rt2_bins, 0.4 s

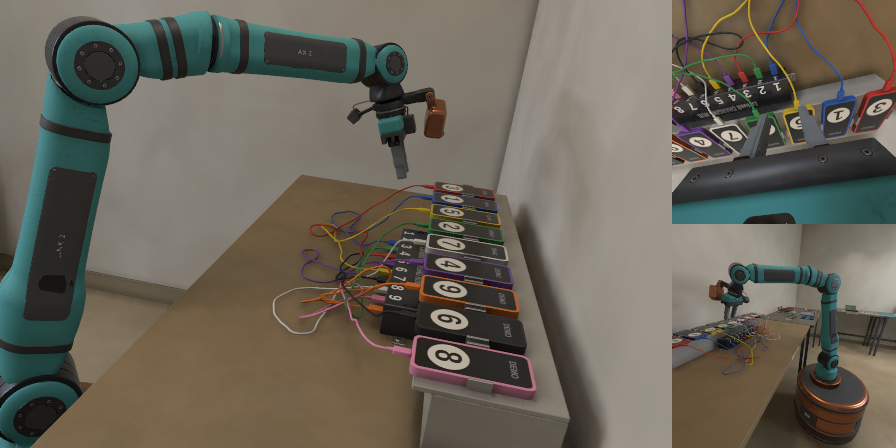R 727 313 198, 32 -8 -94, 25 97 0, 40. Camera 495 -807 513, 8 92 -37, 99 -5 10

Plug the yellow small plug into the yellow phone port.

0 79 117 161 126 117 128 115
